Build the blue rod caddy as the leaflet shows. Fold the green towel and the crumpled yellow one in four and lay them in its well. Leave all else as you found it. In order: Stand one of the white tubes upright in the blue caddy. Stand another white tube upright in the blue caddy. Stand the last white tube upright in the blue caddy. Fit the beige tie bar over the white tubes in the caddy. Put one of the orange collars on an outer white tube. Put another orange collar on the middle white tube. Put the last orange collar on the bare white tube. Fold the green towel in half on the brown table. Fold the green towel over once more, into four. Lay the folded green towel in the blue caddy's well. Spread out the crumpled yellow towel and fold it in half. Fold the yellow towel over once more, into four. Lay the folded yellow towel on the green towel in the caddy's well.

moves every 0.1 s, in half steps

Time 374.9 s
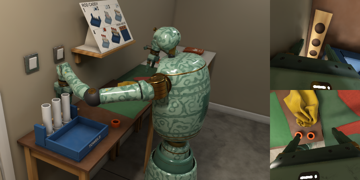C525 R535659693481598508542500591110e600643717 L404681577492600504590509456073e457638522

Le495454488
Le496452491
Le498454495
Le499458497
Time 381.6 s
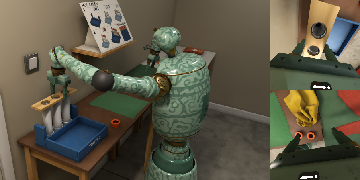C525 R535659693481598508542500591110e600643717 L411647534496600503590505457064e472602490

hold
hold
L500500500
L502502501
L502504501499500502500
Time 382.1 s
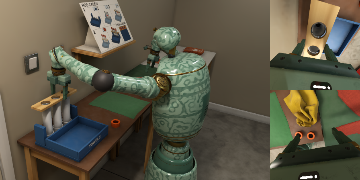C525 R535659693481598508542500591110e600643717 L411648534495600502590505457064e472602490

L502506501
L502506501
L502506501
L502506501
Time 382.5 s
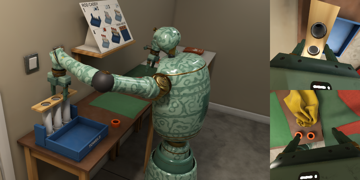C525 R535659693481598508542500591110e600643717 L411649534495600502590505457064e472603490

hold
L501500498
hold
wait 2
L500506500
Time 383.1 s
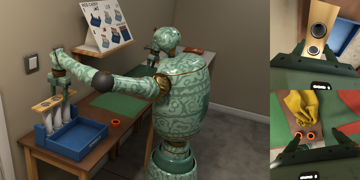C525 R535659693481598508542500591110e600643717 L411650534495600502590506457064e472603490

L500514500
L502528501
L502536501
L501544498
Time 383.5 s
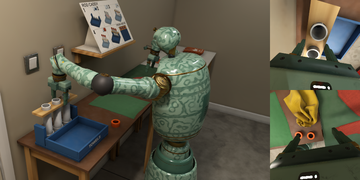C525 R535659693481598508542500591110e600643717 L411657534495600502590505457064e472606489

L501546498
L501546498
L502542501
L502538501
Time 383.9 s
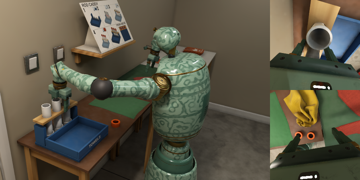C525 R535659693481598508542500591110e600643717 L412667534495600502590505457064e471610488

L501532498
L501522498
L500512500
hold
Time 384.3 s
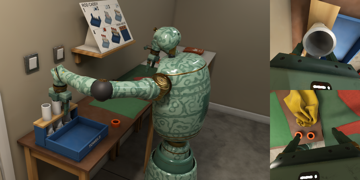C525 R535659693481598508542500591110e600643717 L412670534495600502590505457064e471612488

hold
L500504500
L500500500500500500512e501496498
Le501494498
L500498500
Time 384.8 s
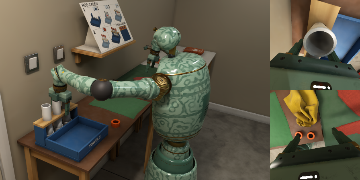C525 R535659693481598508542500591110e600643717 L412670534495600502590505457076e471611488

hold
hold
hold
L503484499
L503464499
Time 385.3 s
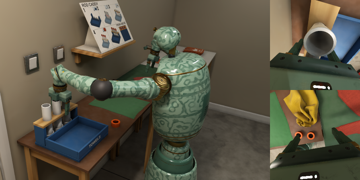C525 R535659693481598508542500591110e600643717 L412669534495600502590505457076e471611488

L500438500
L502418501
L508408498
L516410493500498500500e514464499
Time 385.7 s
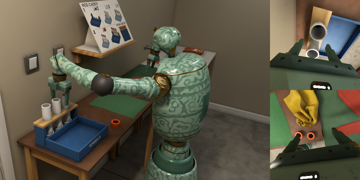C525 R535659693481598508542500591110e600643717 L412653534495600502590506457076e472605489

L531430490502492501500e522472485
L543456487504482502500e527486472
L546478491505466503500e529504464
L544492499507452504500e523516467
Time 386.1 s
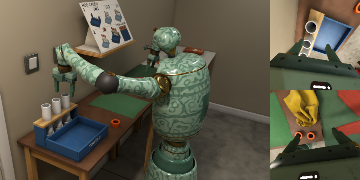C525 R535659693481598508542500591110e600643717 L420642532492600504595509470076e478602483

L540498506509446505500
L536500509511442504500e520520472
L535504510511442504500e513518480
L532512517509442505497
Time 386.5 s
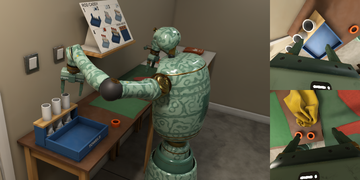C525 R535659693481598508542500591110e600643717 L428642534486599506598513513076e482606477

L528522527509440505497
L528530536511440504500e499512497
L526534540511442506500
L524538540511440506500
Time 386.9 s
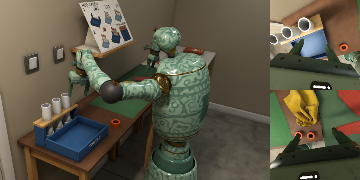C525 R535659693481598508542500591110e600644717 L434648541479598505582515555073e482608477

L525538541511440506500
L530540541511442506497
L538546544511444506500
L547554544512442507500
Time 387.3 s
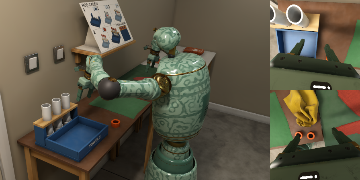C525 R535659693481598509542500591110e600643717 L440658550472596501550513586070e479606481

L556560544511442504500
L562564545511442504500
L564566546511444506500
L564564546511444506500e452492579
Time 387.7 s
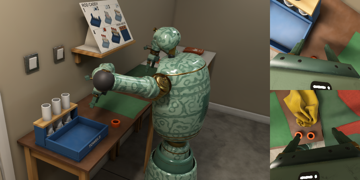C525 R535659693481598509542500591110e600643717 L453672560469595495509508599070e471601493

L561562543511446504500e455496590
L556558540511450504500e462494598
L543544530509462505500e473494579
L530526521505476503500e484498555
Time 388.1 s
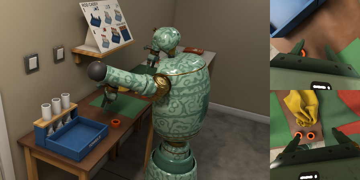C525 R535659693481598509542500591110e599643717 L465684569467594490473501596070e463599512

L514512508503486499500e494502528
Le499502506
L501500498
hold
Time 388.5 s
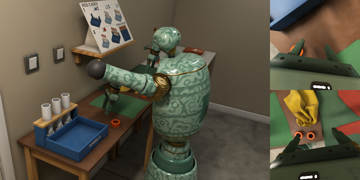C525 R535659693481598508542500591110e600643717 L466685570468594488467500594070e462600516

B499500500
B490500500
B475500500
B461500500
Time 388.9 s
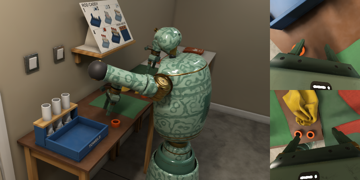C525 R538660692482598508542500591110e604643715 L470686568469594488467501594070e466600513

B453500499
B453501499
B462501500
B477500500
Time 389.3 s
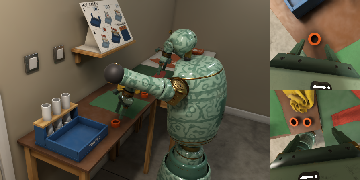C525 R557659682481598509542500591110e621643707 L489685559468594489467500595070e483600505

hold
hold
L496502503500500500500
hold
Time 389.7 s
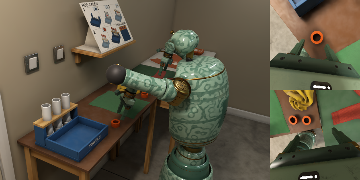C525 R558660682482598508542500591110e623644706 L489686559468594489467500595070e485600505

hold
hold
hold
hold
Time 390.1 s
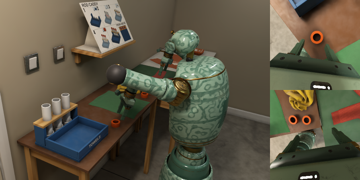C525 R558659682481598508542500591110e623643706 L490686559468594489467500595070e485600505

hold
L492504502
L480510503
L475524500
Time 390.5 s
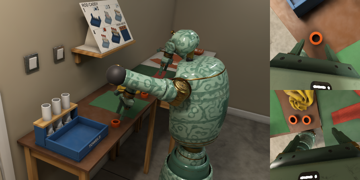C525 R558659682481598508542500591110e623643706 L488687559468594489468500595070e485601505

L474538497
L480548496
L489548494501500503500
L497536496
